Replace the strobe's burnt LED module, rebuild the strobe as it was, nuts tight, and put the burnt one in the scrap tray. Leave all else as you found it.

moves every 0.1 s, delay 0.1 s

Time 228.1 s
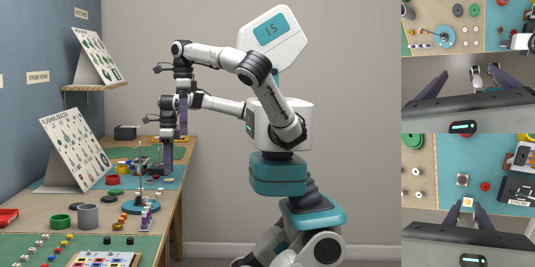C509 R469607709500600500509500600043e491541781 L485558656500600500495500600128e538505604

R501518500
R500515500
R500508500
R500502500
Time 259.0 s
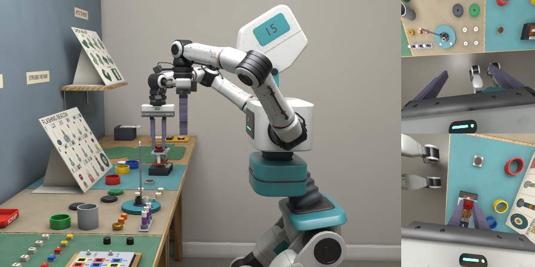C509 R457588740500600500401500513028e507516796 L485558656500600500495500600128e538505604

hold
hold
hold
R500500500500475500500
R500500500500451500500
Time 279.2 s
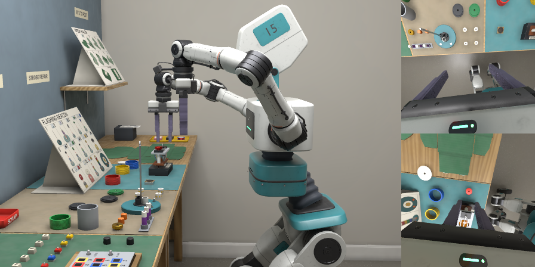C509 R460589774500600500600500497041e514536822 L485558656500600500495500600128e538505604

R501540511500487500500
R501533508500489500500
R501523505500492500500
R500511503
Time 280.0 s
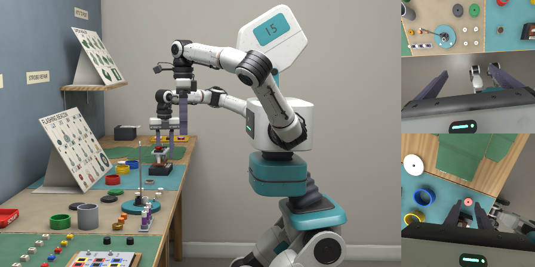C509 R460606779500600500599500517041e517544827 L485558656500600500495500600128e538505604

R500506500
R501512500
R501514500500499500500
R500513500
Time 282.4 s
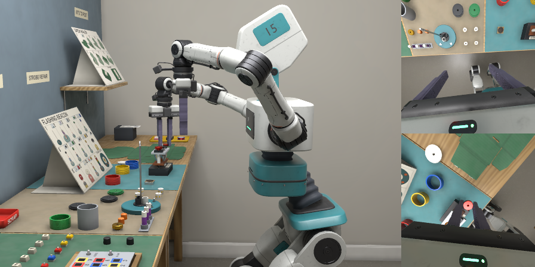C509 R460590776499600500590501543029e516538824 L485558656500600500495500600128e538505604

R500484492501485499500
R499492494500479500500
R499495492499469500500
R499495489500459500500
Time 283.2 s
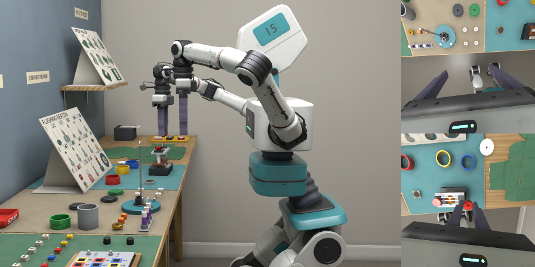C509 R459579767500600500518500598029e510534817 L485558656500600500495500600128e538505604

R499502491500465500500e496501496
R499504494500477500500e497503497
R500509495500488500500e498504499
R500513495
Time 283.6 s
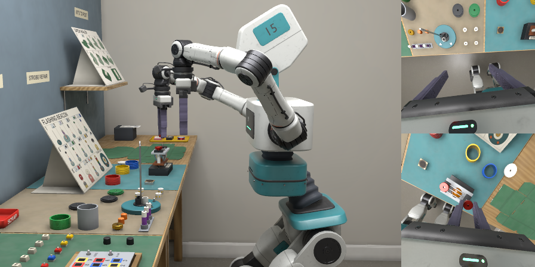C509 R459580763500600500465500594029e509533815 L485558656500600500495500600128e538505604

R500509498
hold
R500500500
hold
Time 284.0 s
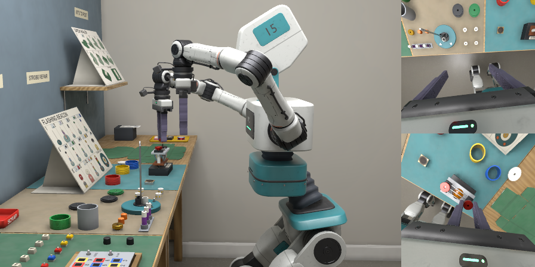C509 R459584761500600500461500592029e508535815 L485558656500600500495500600128e538505604

hold
R500503500
R500506500
R500506500
R500505500
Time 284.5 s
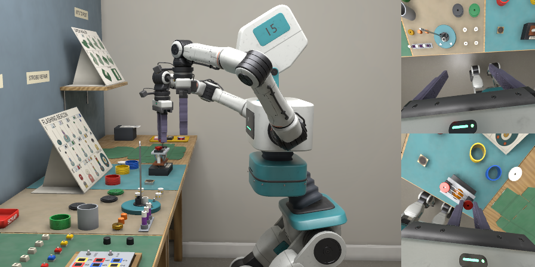C509 R459586761500600500462500592029e508536815 L485558656500600500495500600128e538505604

R500505500
R500505500
R500503500
hold
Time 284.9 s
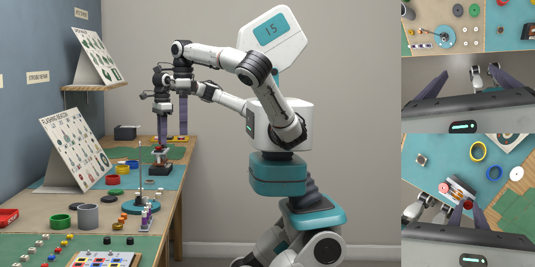C509 R459588761500600500462500592029e508536815 L485558656500600500495500600128e538505604

hold
R500501500499524500500
R500501500499549500500
R500501500500558500500e502493499
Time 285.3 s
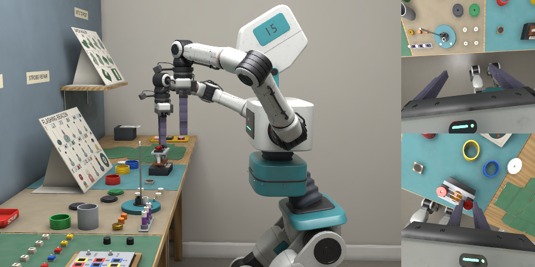C509 R459588761500600500486500599029e508536816 L485558656500600500495500600128e538505604

R500501500500558500500
R500501500499558500500
R500501500499558500500
R500501500500558500500e503491499
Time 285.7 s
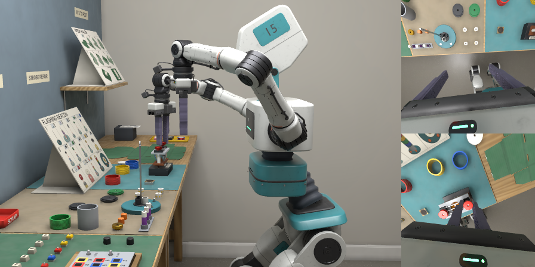C509 R459588761500600500576500565029e509534815 L485558656500600500495500600128e538505604

R500501500500558500500
R500501500500558500500
R500501500500558500500
R500501500500558500500
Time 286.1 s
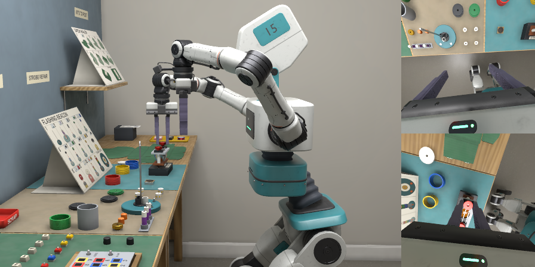C509 R459588761500600500600500494029e510531815 L485558656500600500495500600128e538505604

R500501500500558500500e503491498
R499501500500558500500
R499501500500558500500
R499501500500558500500
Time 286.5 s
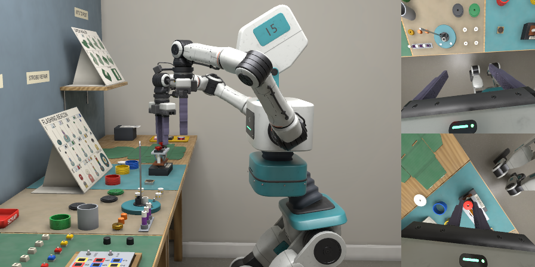C509 R459588761500600500558500419029e511528815 L485558656500600500495500600128e538505604

R499501500501558500500e503490497
R499501500501558500500
R499501500500558500500
R499501500500558500500
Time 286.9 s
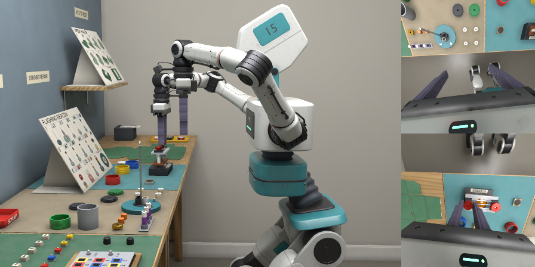C509 R459588761500600500474500404029e512525814 L485558656500600500495500600128e538505604

R499501500501558500500e504489495
R499501500501558500500
R500501500500558500500
R500501500500558500500
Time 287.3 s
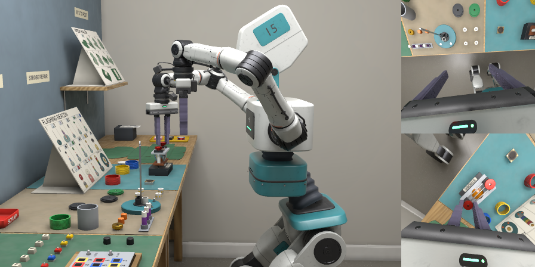C509 R459588761500600500409500460029e514521812 L485558656500600500495500600128e538505604

R500501500500554499512
R500501500500534499500e502492495
hold
hold
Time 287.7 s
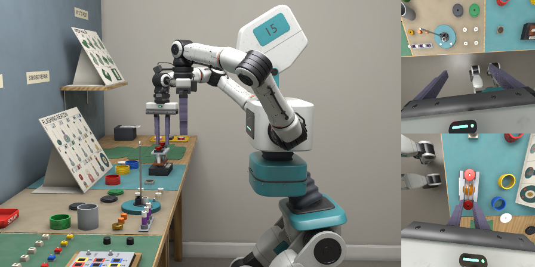C509 R459588761500600500402500522041e516517811 L485558656500600500495500600128e538505604

R500500500500500500500
hold
hold
hold
R499500500500475500500
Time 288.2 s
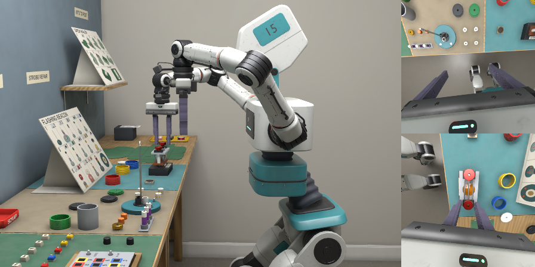C509 R459588761500600500402500522041e516517811 L485558656500600500495500600128e538505604

R500500500500450500500
R500500500500443500500
R500500500500442500500
R500500500500442500500e497507503
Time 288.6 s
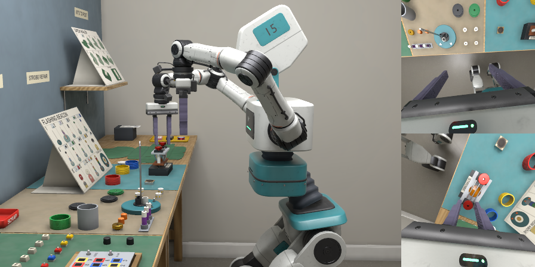C509 R459588761500600500407500464041e514520812 L485558656500600500495500600128e538505604

R500500500500442500500
R500500500500442500500
R500500500500442500500
R500500500500442500500e498508503
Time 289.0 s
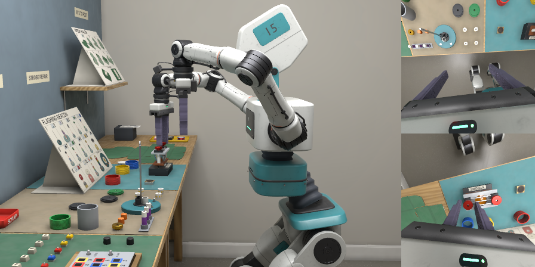C509 R459588761500600500470500405041e512524813 L485558656500600500495500600128e538505604

R500500500500442500500
R500500500500442500500
R500500500499442500500e499505502
R500500500499442500500
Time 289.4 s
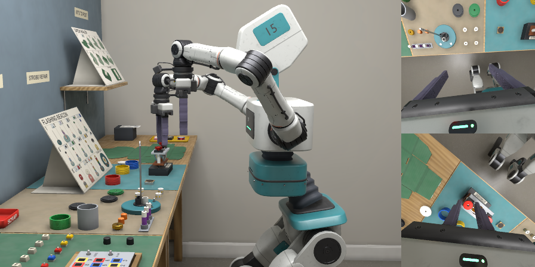C509 R459588761500600501555500416041e511528814 L485558656500600500495500600128e538505604

R500500500500442500500
R500501500500442500500
R500500500500443500500e498504500
R500500500500442500500
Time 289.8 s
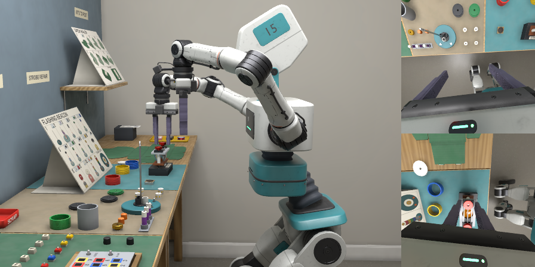C509 R459588761500600500599500490041e510531815 L485558656500600500495500600128e538505604

R500500499500442500500
R500500500500442500500
R500499500500442500500
R500500500500442500500e498503499
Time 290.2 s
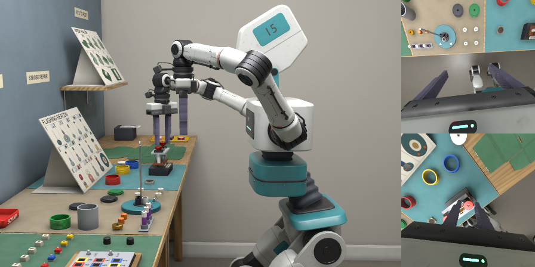C509 R459588761500600500571500570041e509534816 L485558656500600500495500600128e538505604

R499500500500442500500
R500500500501442500500
R500500500501446500460
R500500500500467500500
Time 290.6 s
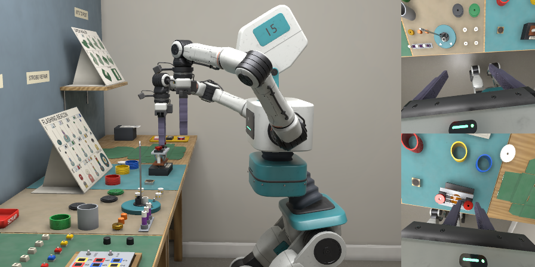C509 R459588761500600500490500600041e508536815 L485558656500600500495500600128e538505604

R500500500500489500500
hold
hold
hold
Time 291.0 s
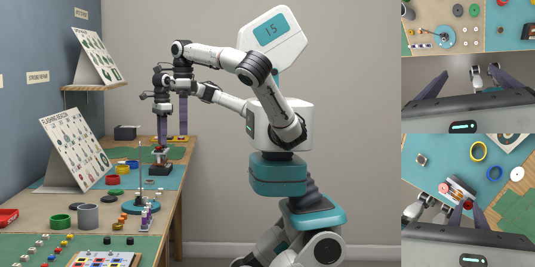C509 R459588761500600500462500592029e508537815 L485558656500600500495500600128e538505604

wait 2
R500500500500524500500e502494500
R500500500500549500500
R500500500500558500500
R500500500500558500500
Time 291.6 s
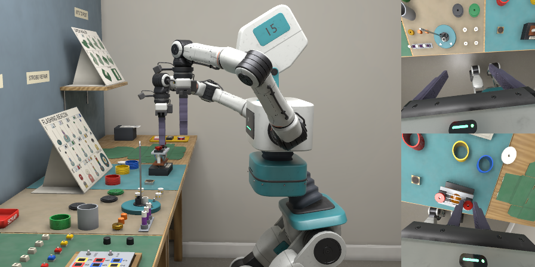C509 R459588761500600500508500600029e508536815 L485558656500600500495500600128e538505604

R500500499500558500500e503493500
R500500499500558500500
R500500499500558500500
R500501499500558500500
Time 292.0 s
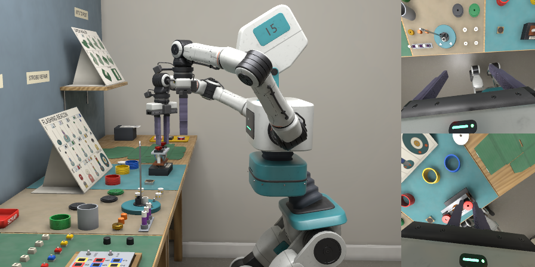C509 R459588762500600500582500557029e509533815 L485558656500600500495500600128e538505604

R500501499500558500500e503492499
R500501499500558500500
R500501499500558500500
R499501499500558500500
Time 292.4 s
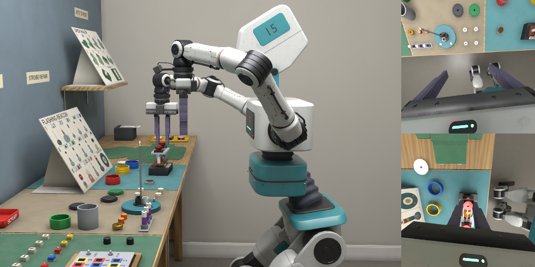C509 R459588762500600500596500472029e510530815 L485558656500600500495500600128e538505604

R499501499500558500500e502491497
R499501499500558500500
R499501499500558500500
R499501499500558500500
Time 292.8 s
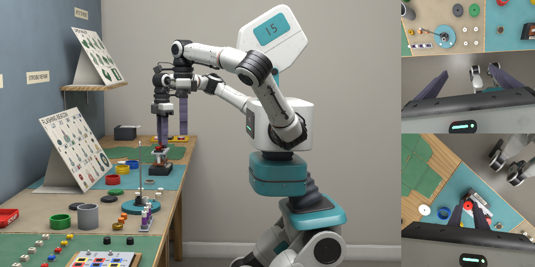C509 R459588761500600500528500404029e512527814 L485558656500600500495500600128e538505604

R499501499500558500500e503491497
R498501500500558501500
R498501500500558500500
R498501500500558500500
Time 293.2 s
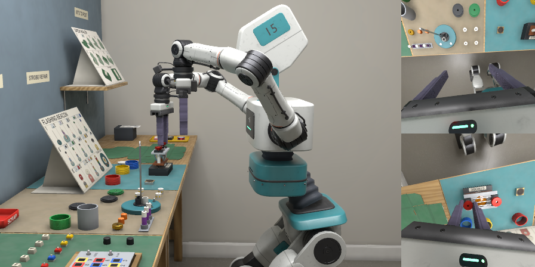C509 R459588761500600500453500412029e513524813 L485558656500600500495500600128e538505604

R499501500501558501500e504489496
R499501500501558501500
R499501501500558500500
R499501501500554500512e504490495
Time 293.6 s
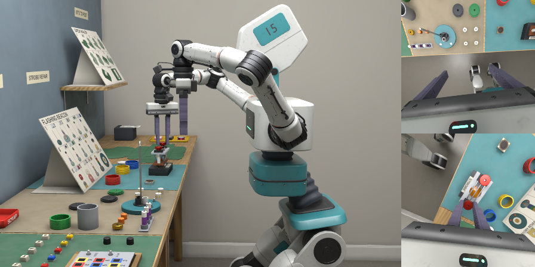C509 R459588761500600500402500480029e514520812 L485558656500600500495500600128e538505604

R499501501500534500500
R500501501500512500500
hold
R500500500
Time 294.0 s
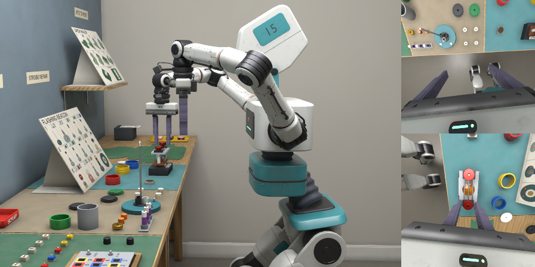C509 R459588761500600500402500522041e515517811 L485558656500600500495500600128e538505604

hold
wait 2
R500500500500475500500
R500500500500451500500
R500500500500443500500
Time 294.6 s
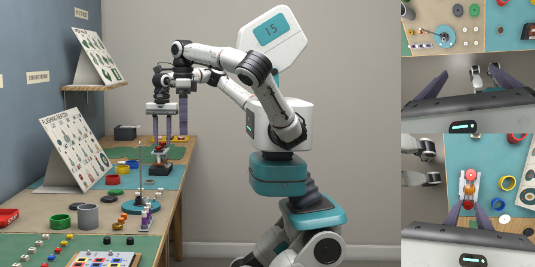C509 R459588761500600500400500506041e515518811 L485558656500600500495500600128e538505604

R500500500500442500500e497508503
R500500500500442500500
R500500500500442500500
R500500500500442500500
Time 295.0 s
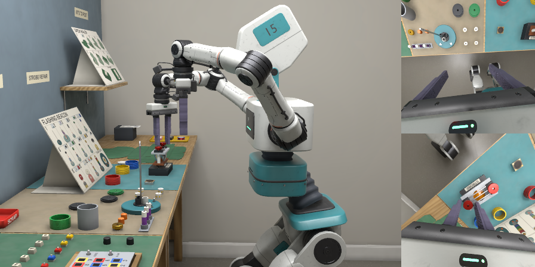C509 R459588761500600500432500427041e513522813 L485558656500600500495500600128e538505604

R500500500500442500500e497507502
R500500500500442500500
R500500500500442500500
R499500500500442500500
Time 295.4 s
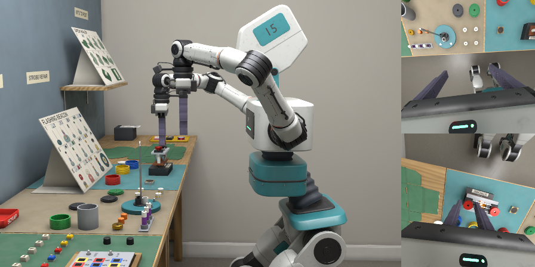C509 R459588761500600500514500401041e512526814 L485558656500600500495500600128e538505604

R500500500500442500500e498505501
R500500500500442500500
R500500500500442500500
R500500500500443500500
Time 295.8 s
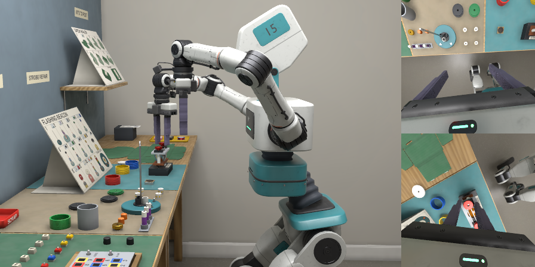C509 R459588761500600500585500448041e511529815 L485558656500600500495500600128e538505604

R500500500500443500500e498505501
R501500500500442499500
R500501500500442499500
R499500500500442500500e498505500
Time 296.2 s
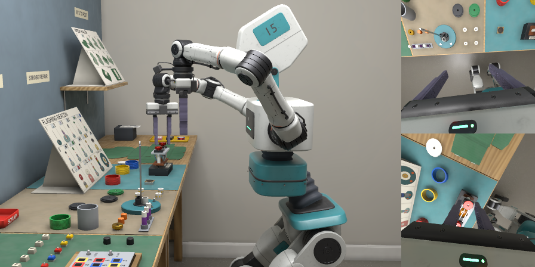C509 R459588761500600500594500533041e510533815 L485558656500600500495500600128e538505604

R500500500500442500500
R501499499500442500500
R500500500500442500500e498505500
R500501500500442500500
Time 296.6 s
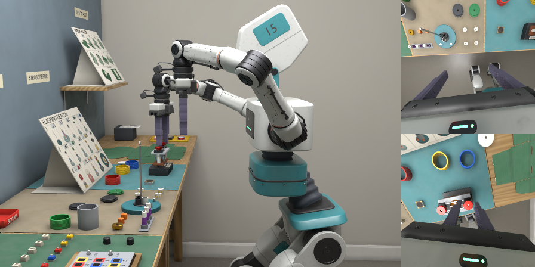C509 R459588761500600500534500594041e508535815 L485558656500600500495500600128e538505604

R500500500500446500460
R500500500500466500500
hold
hold
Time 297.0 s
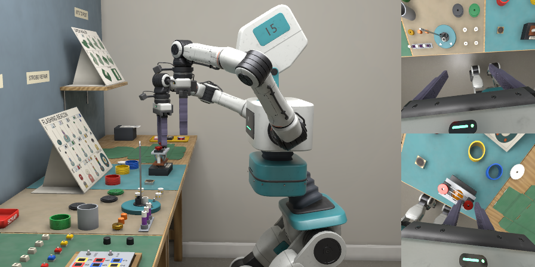C509 R459588761500600500463500593041e508538816 L485558656500600500495500600128e538505604

hold
hold
hold
hold
R500500500500524500500e502495500
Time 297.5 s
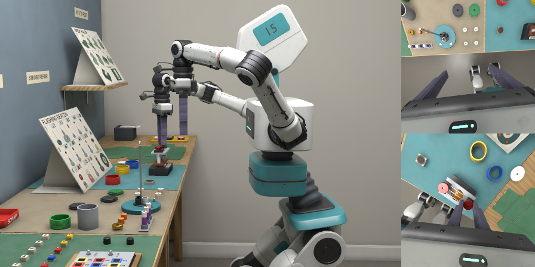C509 R459588761500600500462500592029e508538816 L485558656500600500495500600128e538505604

R500500500500549500500
R500500500500558500500
R500500500500558500500e502493499
R500500499500558500500
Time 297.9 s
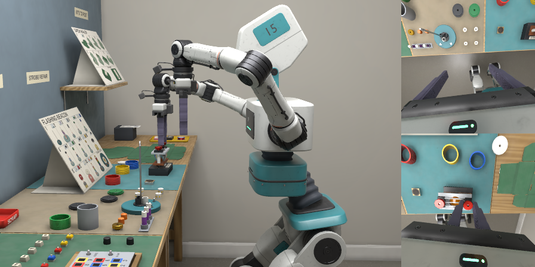C509 R459588761500600500540500591029e509535816 L485558656500600500495500600128e538505604

R500500499500558500500
R500500499500558500500
R500500499500558500500e502492499
R500500499500558500500
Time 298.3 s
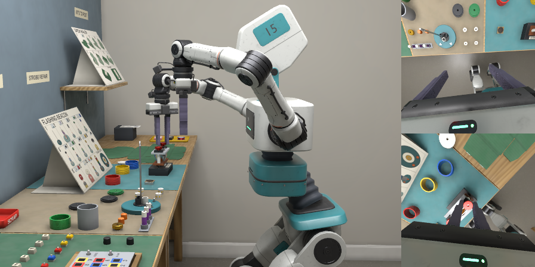C509 R459588761500600500593500537029e509533815 L485558656500600500495500600128e538505604

R500501499500558500500
R499501499500558500500e502493498
R499501499500558500500
R499501499500558500500
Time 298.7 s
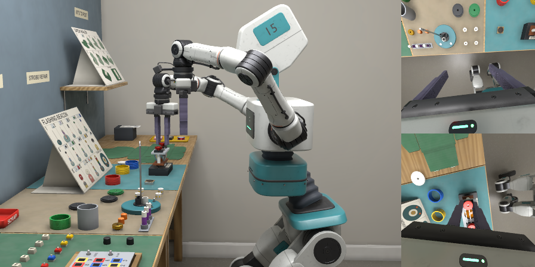C509 R459588761500600500587500451029e510530815 L485558656500600500495500600128e538505604

R499501499500558500500e503492498
R499501499500558500500
R499501499500558500500
R499501499500558500500
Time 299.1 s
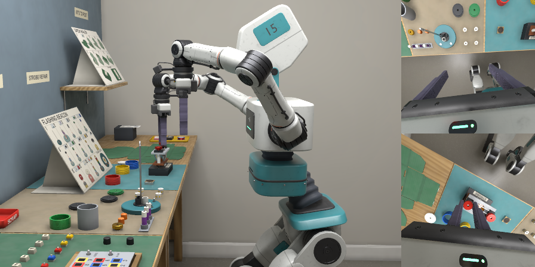C509 R459588761500600500517500402028e512527814 L485558656500600500495500600128e538505604

R499501500500558500500e504490497
R499501500500558500500
R499501500500558500500
R499501500501558500500
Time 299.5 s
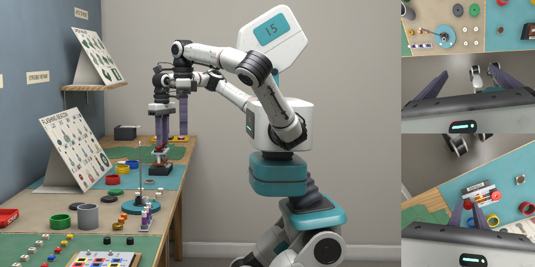C509 R459588761500600500427500432028e513522813 L485558656500600500495500600128e538505604

R499501500501558500500e503489495
R499501500500558500500
R499501500500554500512
R499501500500534500500
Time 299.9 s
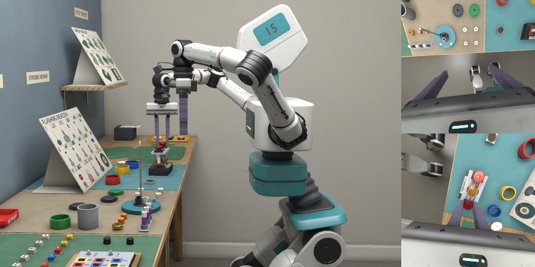C509 R459588761500600500401500511028e515518811 L485558656500600500495500600128e538505604

hold
hold
R500500500500500500500
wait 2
R501500500500475500500
